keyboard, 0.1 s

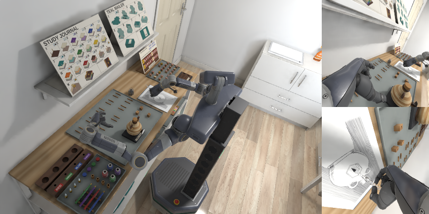R 125 1267 1433, -36 62 70, -55 46 -70, 0, tips 19 35 107, 20 55 108, 7 44 64, -10 43 57, -22 41 52. L -159 1075 915, 59 63 51, 56 14 -82, 59, tips 15 3 124, 15 -97 126, 6 -44 74, -10 -41 66, -21 -40 59. Base. Camera 1321, 11 70 70, 99 -15 0

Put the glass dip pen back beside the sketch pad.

R> a3 r3 w3
